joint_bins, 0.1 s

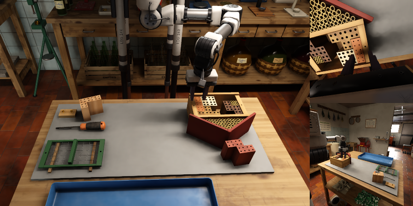R joints -85 93 86 121 86 93 -36, 617 180 136, 0 2 -100, 1 -100 -2, 39. Torso joints 640. Base. Camera 1328 -45 754, -74 5 -67, 5 100 2

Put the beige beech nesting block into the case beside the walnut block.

134 129 127 134 126 127 112 112 128 128 128 128
